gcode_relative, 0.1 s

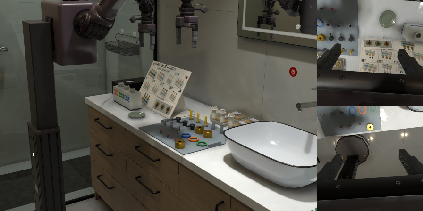R 462 -319 497, 0 0 -100, 0 -100 0, 110. L 496 104 428, 0 0 -100, 0 100 0, 110. Base. Camera -532 -1773 746, 48 82 -29, 86 -51 0

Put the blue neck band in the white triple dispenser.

T1 G91 G1 X-0.3 Y-0.2 Z0.1
T2 G91 G1 X-0.3 Y-0.2 Z0.2
M100 (base) 19.0 -20.9 -0.7
